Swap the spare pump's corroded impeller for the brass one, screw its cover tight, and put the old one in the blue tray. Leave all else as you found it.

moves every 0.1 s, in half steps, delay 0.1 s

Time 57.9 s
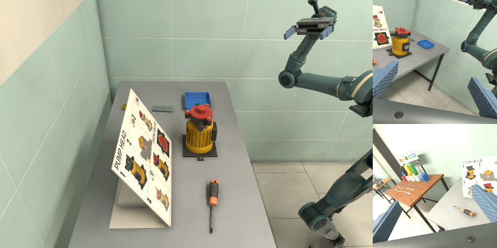C537 R599589488437509423427525563110e623657547 L644628391448518583584494554110e689691340

hold
R500496500 L500494500
R500482500e500482500 L500482500e500482500
R500464500e500464500 L500466500e500464500
R500450500e503450504 L500452500e498452498
R500448500e505446507 L500448500e495448495
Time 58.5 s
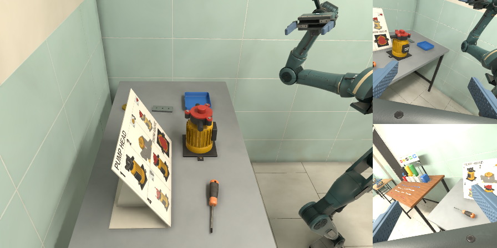C537 R599584488437509423427525563110e623653547 L644622391448518583584494554110e688687339

R500452500e503452504 L500452500e497452496
R500460500e500460498 L500460500e500460502
R500462500e497462496 L500462500e502462502
R500468500e495468495 L500466500e504466503
R500480500e495482491 L500480500e507480505
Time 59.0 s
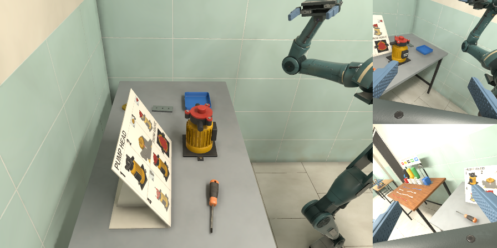C537 R599571488437509423427525563110e624639548 L644609391448518583584494554110e688673339

hold
hold
L500500500
hold
R500500500
B502499499
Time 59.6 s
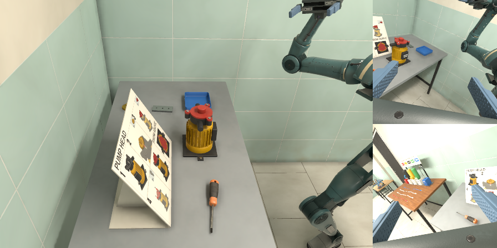C537 R599571488437509423427525563110e623638547 L644609391448518583584494554110e688672340

B506495498
B512490495
B518485493
B523481491
B527477489
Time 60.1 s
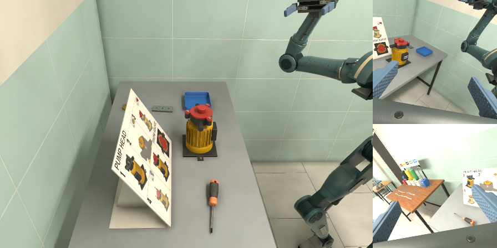C537 R594571491436509424428525564110e619638550 L638609393449518584585494553110e682672341

B532473487
B536469486
B539467485
B542465483
B544463482
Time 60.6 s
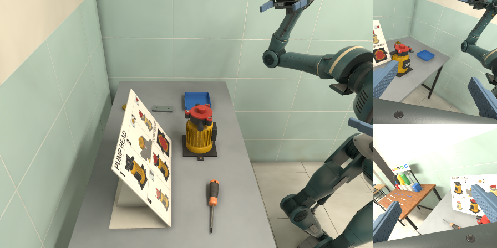C537 R572571505432509428431525568110e598638564 L611609405453518587587494548110e648672352

B545461482
B546461482
B546461481
B545462482
B543463483
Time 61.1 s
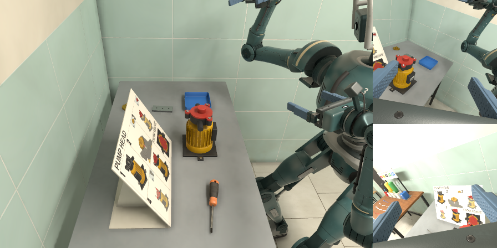C537 R546571524427509432436525573110e575638580 L577609421459518590590494542110e611672366

B541464483
B539467484
B536470486
B531474488
B527477489
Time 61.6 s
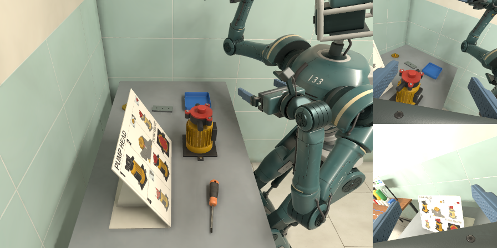C537 R524571541423509437440525576110e558638595 L550609437465518592593494537110e581672379

B522481491
B517486493
B512491495
B506495498
hold
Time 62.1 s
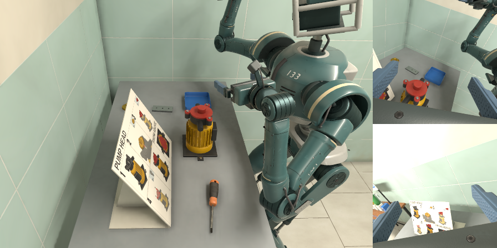C537 R515571550421509439442525578110e551638602 L538609445467518593594494534110e569672385

hold
hold
hold
hold
hold
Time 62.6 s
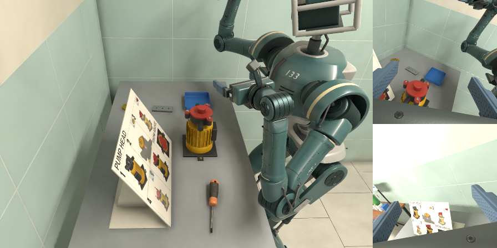C537 R515571550421509439442525578110e551638602 L538609445467518593594494534110e570672385

E503503
E519521
E544550
E570580
E584595
E579589
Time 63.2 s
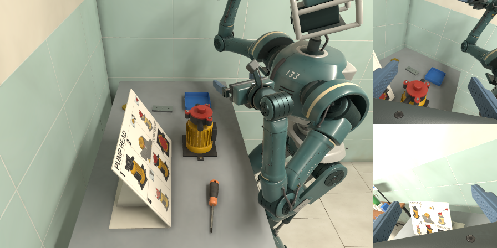C537 R515571550421509439442525578110e551638602 L538609445467518593594494534110e570672385

E555563
hold
hold
hold
hold
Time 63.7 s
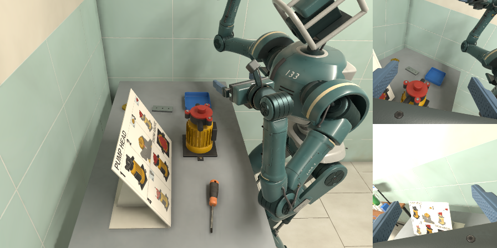C537 R515571550421509439442525578110e551638602 L538609445467518593594494534110e570672385

hold
hold
R501512484504496498460 L493502487500500500460
R503528462510492497460 L484506475500500500460
R505550432521486494460 L470512453500500500460
R509566408527480490460 L461518437500500500460
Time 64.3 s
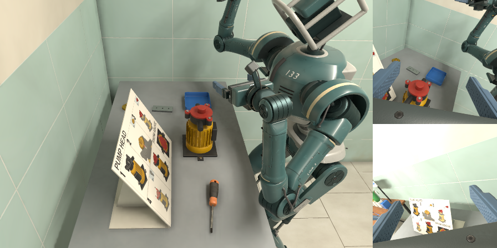C537 R515574546423512437440523577099e551639602 L536609443467518593594494534099e570672385

R512576397531476488462e496484500 L456518426500500500465
R512580393533476489500e486476495 L452518424
R512580393533474489500e473470486 L452518424
R512580393533474489500e450474468 L452520424
R512580393533474489500e430480444 L452520424e515480467
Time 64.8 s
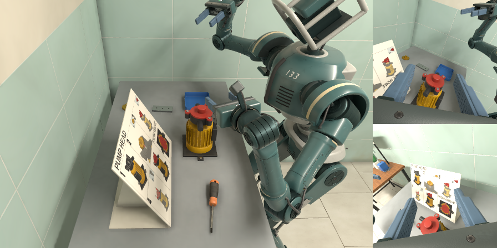C537 R518593520439538430427509568054e548634601 L525614424468518593594494534057e573672381

R510580394533476489500e418484425 L452518426500498500500e515476463
R512580395533476487500 L459514435498494498500
R512578397531476486500 L468508451498490494500
R512578397531474488500 L482496478497480488500
R512578397533474489500 L494486504495472482500
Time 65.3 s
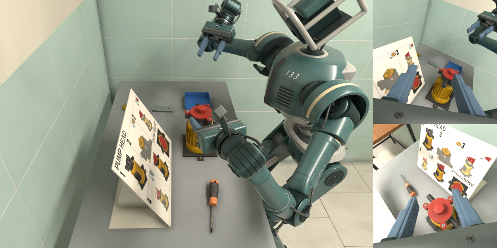C537 R521615491461565434414500551052e528630581 L513618406465519592593492537055e575667374

R514576399533476489500 L505480518494466477500
R512576399531476488500 L506480521496464476500
R512576399531476488500 L508478523496464476500e508478481
R512576399531476488500 L508478523496466478500
R512576401529476488500 L510478523494466477500
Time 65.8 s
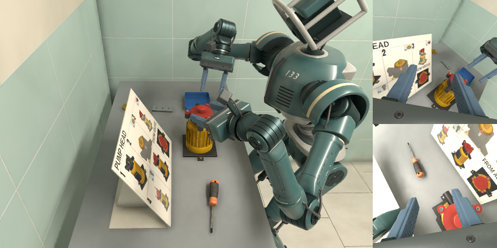C537 R525638461484587454404497527052e515630545 L514613410443534575572477566055e578660368

R509576404525480490500 L510480521494466475500
R507576414517486493500 L510480521496464476500
R504576422508492495500 L510480521496464476500
R503576430 L512478521496466476500
R501576432 L512478523494466475500e483418483
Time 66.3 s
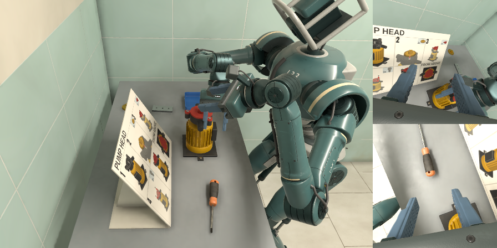C537 R527659438496595469401500513052e517635523 L516608416431551551540468586055e575645363

R501578432 L512480521494466477500e491406483
R503576434 L514480521494464477500e493400489
R503566440e514520477 L516480521496464476500e490400501
R500554452e519528465 L516478521496466476500e487400509
R498534470 L516478521496466476500e487406517
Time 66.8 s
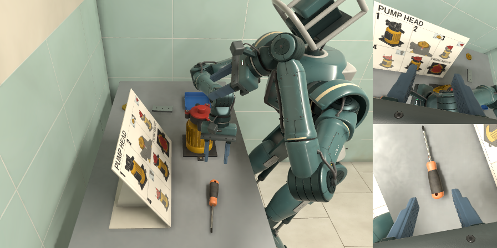C537 R529677423496595468401500513052e520641513 L520603421431567527507468595055e573624361

R499518484498502498500 L515480519496466478500e488408525
R498504494 L515480519496470480500e492420525
L513484515495474482500e496432524
L507490509497484488500e503452516
L504496506e506476506
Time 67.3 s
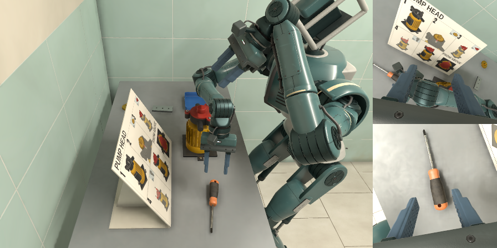C537 R529682419496595468401500513052e522644510 L523597425441581505474475593055e570601367

L502500502500498498500e504494500
hold
hold
hold
Re496486502
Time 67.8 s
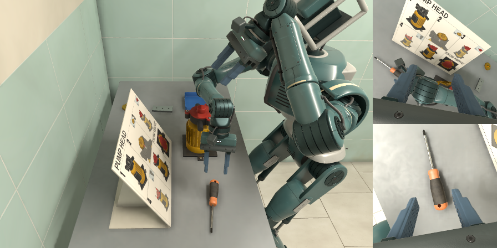C537 R529682419496595468401500513052e522644510 L524597426443582503470476592055e571598368

Re488458505
R500500500e483434507
R502500498e488430501
Re492430501
Re496430498 Le500502500
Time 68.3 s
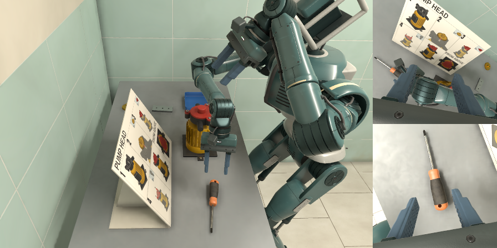C537 R529682419496595468401500513052e519629511 L524597426443582503470476592055e571598367

R500498500e500432498
Re502452498
hold
hold
hold
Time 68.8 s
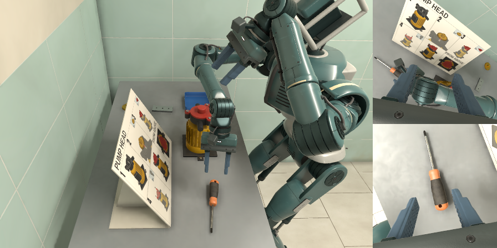C537 R528682419496594467401500514052e520619510 L524597426443582503470476592055e571598368

R500510496
R499524492
R497542486
R496554480
R496562478500498500500
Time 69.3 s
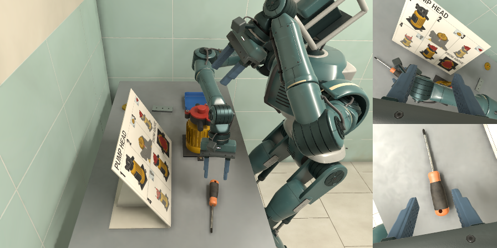C537 R528690416496595468401500513052e521624507 L524597426443582503470476592055e571598368

R496562478
R496558480
R497552482
R499546486
R499538488
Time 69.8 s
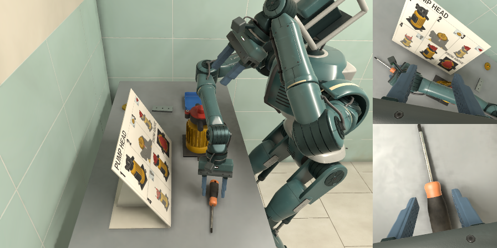C537 R527704411496595468401500512052e524633501 L524597426443582503470476592055e571598368

R499528490
R498520494
R498510498
hold
hold
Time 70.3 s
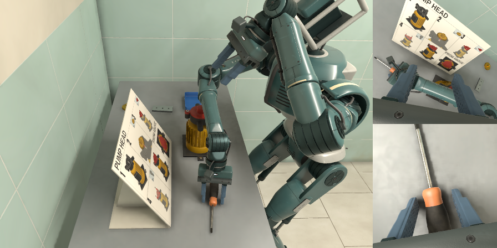C537 R527708410496595468401500512052e526636500 L524597426443582503470476592055e571598368

R500504498
R500502498500500500460
R500502498500500500460
R500502498500498498460
R504502498500498498460
R504502498500500498466
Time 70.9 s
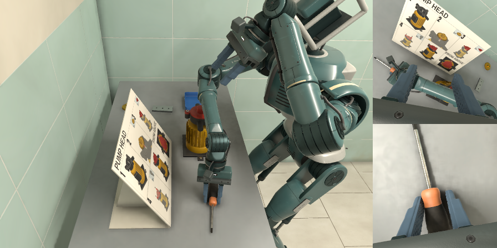C537 R526708410495595468401499512028e526636499 L524597426443582503470476592055e571598368

hold
R504500500
R504492500
R502480500
R498460502498504498500
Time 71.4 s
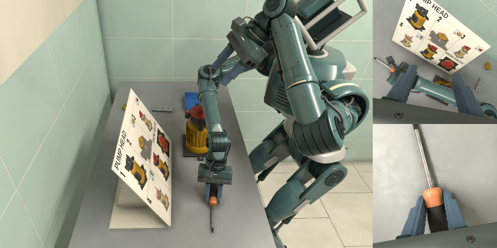C537 R527707409496595468401500512026e526636499 L524597426443582503470476592055e571598368

R498444506499510492500
R497428516496526478500
R492414525493544465500
R490406531490558453500 L500500500
R489402535490564447500
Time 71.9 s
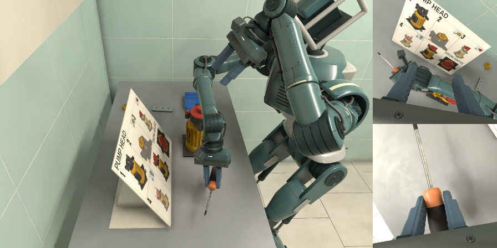C537 R526687414508592462412524541026e520628510 L524597426443582503470476592055e571598368

R489400537490568445500
R487398539490568445500
R482400547490564447500
R475402558490560451500e487480595
R470404570490558453500e496478606
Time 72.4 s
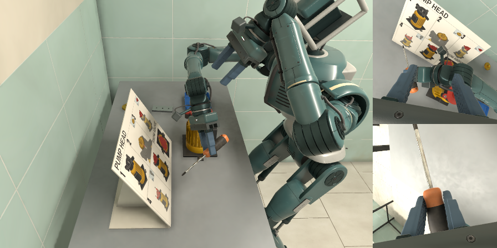C537 R522663425522581445464559572026e515625527 L524597426443582503470476592055e571598367

R466406580491556455500e503476611 L500500502
R465408584491554455500 L497500516e502488506
R463404583491552455500 L495496534e501470512
R463406583491552455500 L493494562e500446528
R461408583491554457500 L489494583e497432544
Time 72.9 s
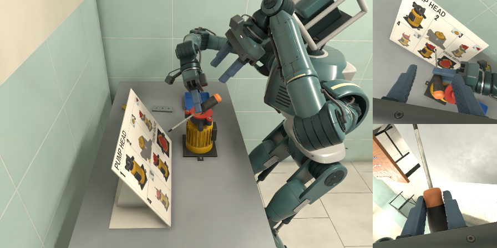C537 R512635448518564425535567566026e518618560 L523596433443582503470476592055e571592371

R461412583493552457500 L486492597e495426558
R466416578493548459500 L484492599e483438569
R473436558494538469500 L484492599
R481456539496524480500 L486494597
R491480517499512490500 L488496581
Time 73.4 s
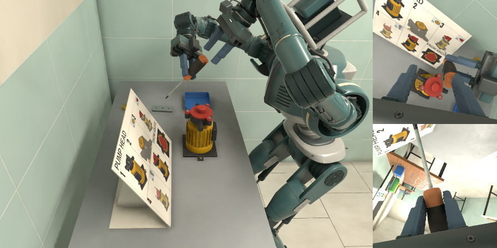C537 R504616466506555417575553540026e526612577 L519594459443582503470476592055e565577389

R498494506 L491496561
L495496534
L499498514
hold
hold
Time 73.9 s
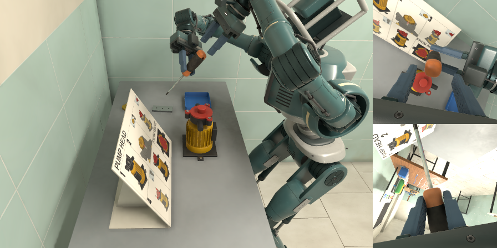C537 R504615466505555417576552539026e527612578 L518594468443582503470476592055e562575397

L500500500
hold
L498504500
L494512500
L486526499
L478540500
L472550500
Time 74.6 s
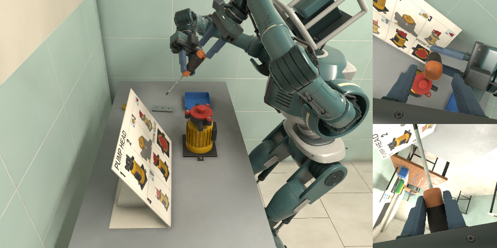C537 R504615466505555417576552539026e527612578 L515599468443582503470476592055e561577396

L466552501
L470548502
L478534502
L486520501
R500498500 L494510502
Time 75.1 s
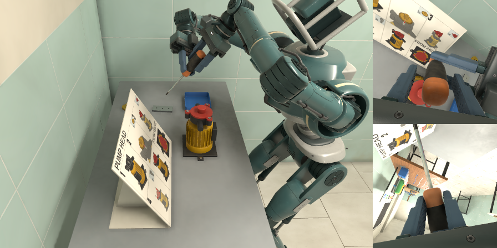C537 R504615466505555417576552539026e527612578 L508609468443582503470476592055e557582396

L498502500
hold
L500502500500500500460
L500502500500500500460
L500502500500500500460
L500500500500500500460
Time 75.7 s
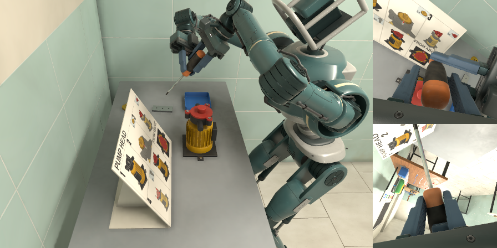C537 R504615466505555417576552539026e527612577 L508610468443582503470475592038e557583395

L500500500500500500462
hold
hold
hold
R500500500500500500529
hold
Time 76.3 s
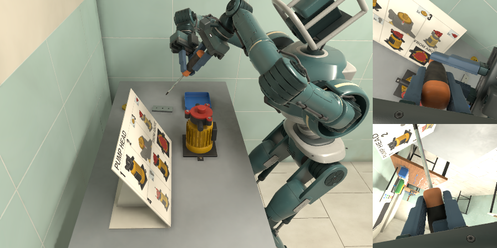C537 R504615466505555417576552539029e527612577 L508610468443582503470475592029e557583395

hold
hold
hold
hold
R500498506
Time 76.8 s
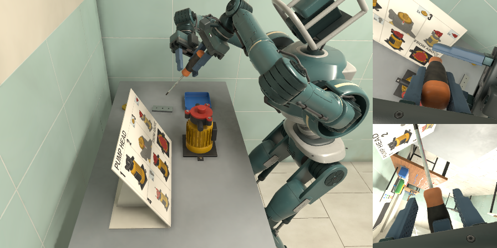C537 R504615466505555417576552539055e527612577 L508610468443582503470475592029e557583396

R499490518
R497476536
R498462556
R497456564
R497460560
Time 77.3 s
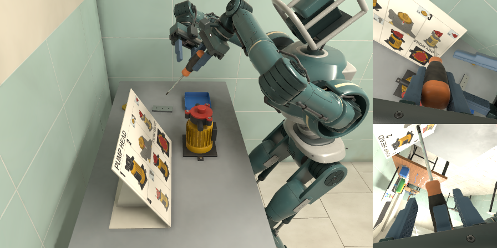C537 R503609475505555417576552539055e529611581 L508610468443582503470475592029e557583396

R499472542
R500488522
R500496506
hold
hold
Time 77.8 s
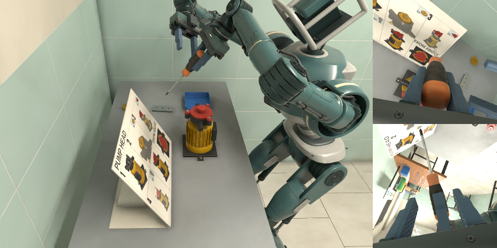C537 R503604483505555417576552539055e533611586 L508610468443582503470475592029e557583395

R500500500
hold
R502504506502496504500 L502498502492510497500
R501512516507490511500 L507498509478530494500
R501526532514482521500 L511496517463552491500
R502540548523472534500 L514496521451570488500
R501550562529464542500 L516496523447582486500
